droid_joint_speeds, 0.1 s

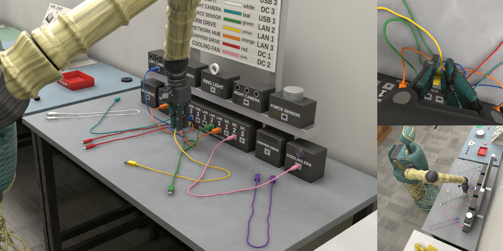R joints 126 19 29 104 -62 -41 58, 750 -130 71, 8 -1 -100, 5 100 -1, 15. Torso joints 644. Camera -379 -1265 751, 66 64 -39, 70 -71 1

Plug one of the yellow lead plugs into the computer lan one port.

[-0.13, -0.03, 0.03, -0.17, -0.04, -0.01, 0.04, 1.00, 0.001]
